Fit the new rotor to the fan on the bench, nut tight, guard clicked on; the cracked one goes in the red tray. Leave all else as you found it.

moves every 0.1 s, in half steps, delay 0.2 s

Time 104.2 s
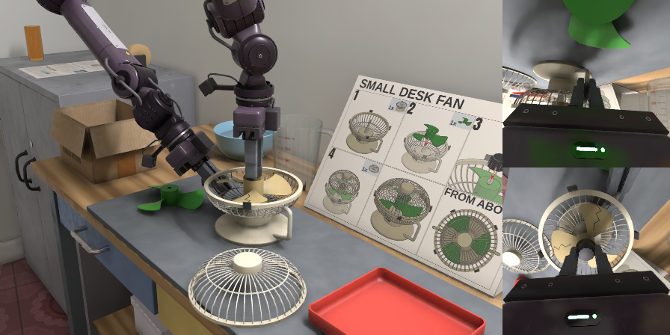C522 R502592469501600500509500600028e483478409 L488610488567571477532501595008e395515543

hold
hold
R499500496
hold
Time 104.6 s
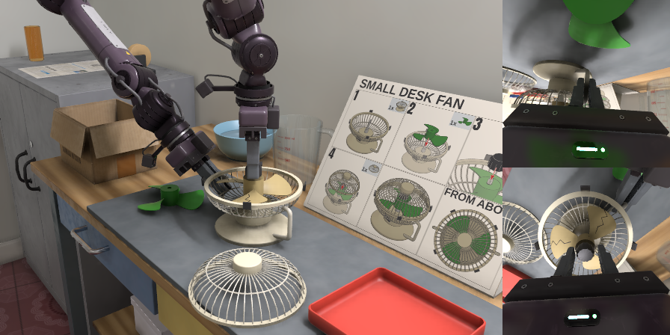C522 R501592469500600500503500600039e483478409 L488610488567571477532501595008e395515543

hold
hold
R499498497501550498500
R499498497500600500500
R498498495500616500500
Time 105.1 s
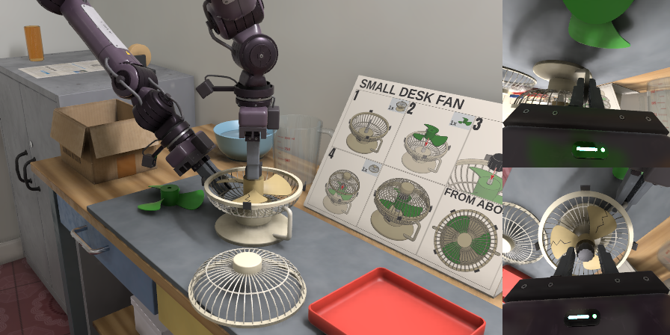C522 R501592469500600500529500596039e483479408 L488610488567571477532501595008e395515543

R499498496500618500500
R499498497500618500500
R499500497500618500500
R499500497500618500500
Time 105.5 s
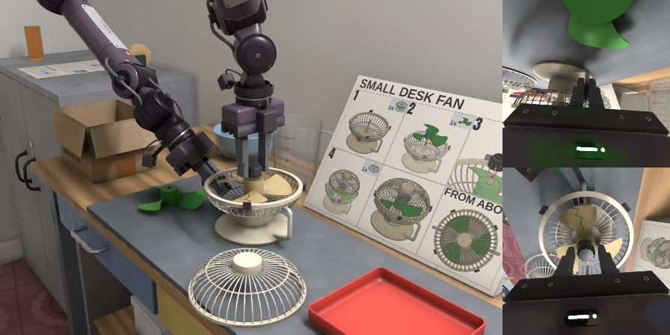C522 R501592469500600500593500538039e487487405 L488610488567571477532501595008e395515543

R498498495500618500500
R499498496500618500500
R499500497500620500500
R499500497500618500500e501516503
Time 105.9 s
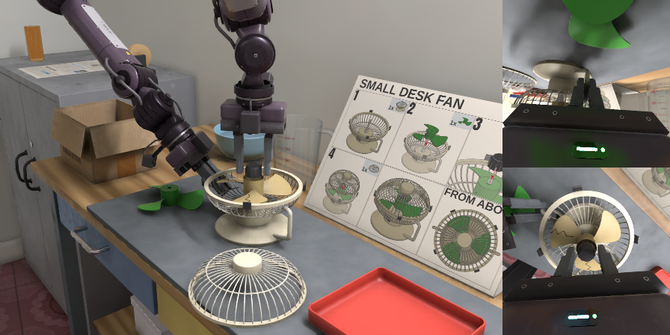C522 R501592469500600500587500451039e489494402 L488610488567571477532501595008e395515543

R499498497500618500500e498500506
R497496497498618499500e497498509
R497498497500618500500e501504504
R499498497500618500500e501506504
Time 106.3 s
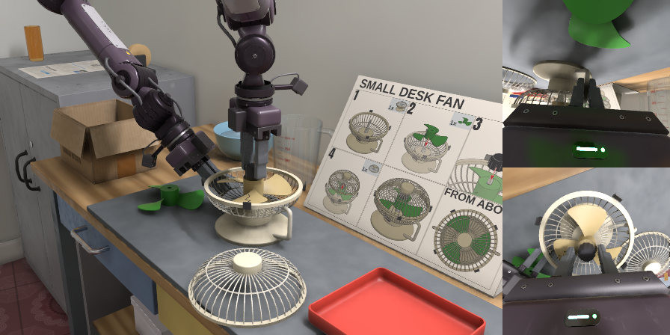C522 R501592469500600500526500404039e489496401 L488610488567571477532501595008e395515543

R499500496500618500500e501504504
R499500497500618500500e500502506
R499498497500618500500e499506504
R499498497500618500500e500502506
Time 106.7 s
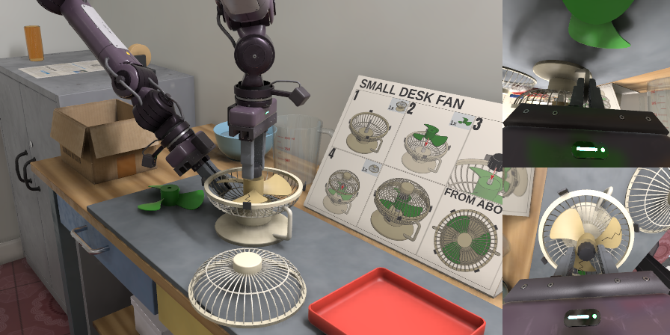C522 R501593469500600500441500419039e489496401 L488610488567571477532501595008e395515543

R498500495500620500500e501502504
R499498497500618500500e500504506
R499498497500610500461e499500508
R499498497500570500500
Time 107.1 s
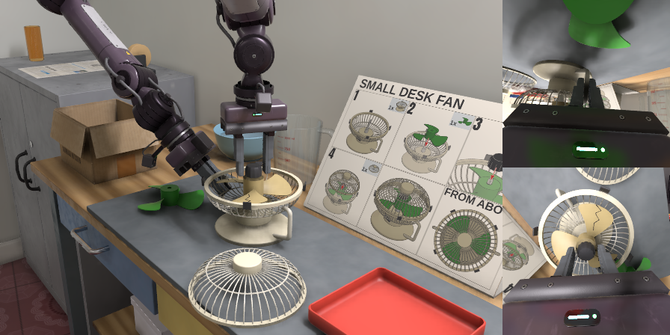C522 R501593469500600500400500506039e489497401 L488610488567571477532501595008e395515543

R499498496500518500500
R499500496500454500500
R497498497500404500500
R497498497500384500500e493468514
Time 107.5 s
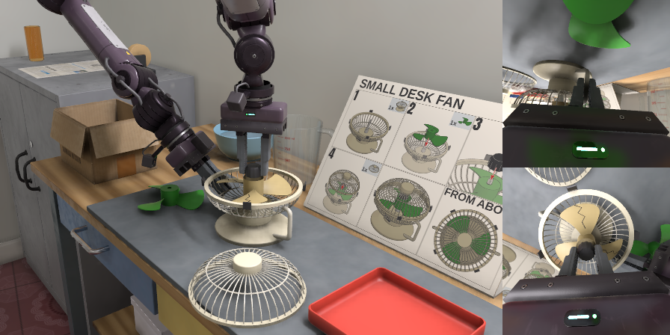C522 R501593469500600500401500511028e489495401 L488610488567571477532501595008e395514543

R498498495500382500500
R499498496500382500500
R499498497500382500500e486468523
R499498497500382500500
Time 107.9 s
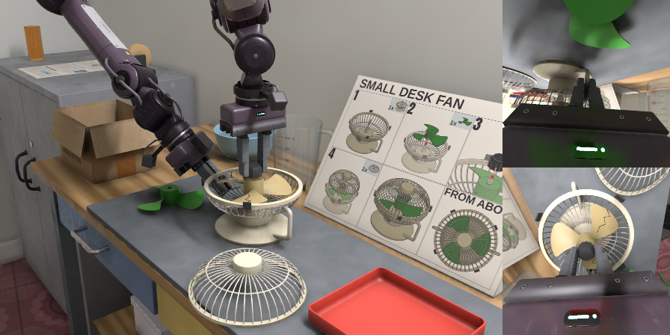C522 R501592469500600500428500430028e488489403 L488610488567571477532501595008e395515543

R499498497500382500500
R501498498500382500500e491488514
R501498498500382500500e497502508
R501498498500382500500e498504506
